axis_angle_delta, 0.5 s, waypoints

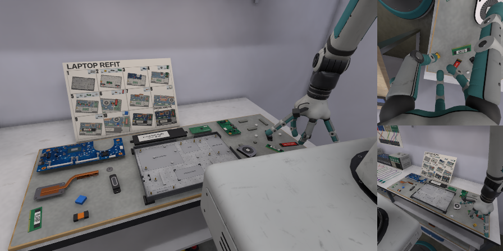R 444 -262 115, -1 0 -100, 82 -58 -1, 30, tips 0 -23 147, 108 -35 133, 14 19 147, -13 19 147, -108 -35 133. Base. Camera -6 292 501, 81 -27 -52, -29 -96 5

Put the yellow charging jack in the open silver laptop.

position: -0.6 -2.8 -5.1; rotation: 0.05 -0.04 -1.00 0.8; gripper: 3.0; thumb: 0.0 0.0 0.0; index: 0.5 -0.2 -0.5; middle: 0.0 0.0 0.0; ring: 0.0 0.0 0.0; little: -0.5 -0.2 -0.5
